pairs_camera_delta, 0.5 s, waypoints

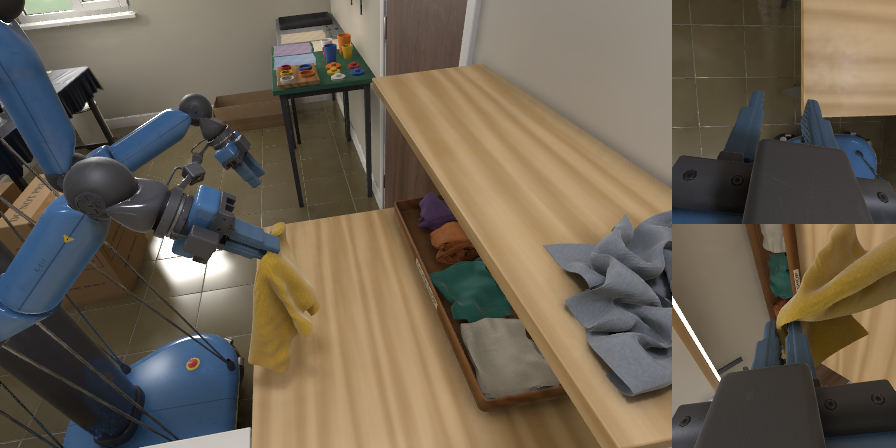R -100 36 541, 82 35 44, -55 69 47, 9. L -216 -127 995, 54 66 53, -4 65 -76, 38. Base. Camera 668, -8 -76 -65

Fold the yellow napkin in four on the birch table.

R: position x=-3 y=-1 z=-1 rotation rx=+0.0 ry=+0.1 rz=-0.2 grip=-4 | L: position x=-3 y=-1 z=-1 rotation rx=+0.0 ry=+0.1 rz=-0.1 | base forward=-1 left=+0 turn_left=+0.0
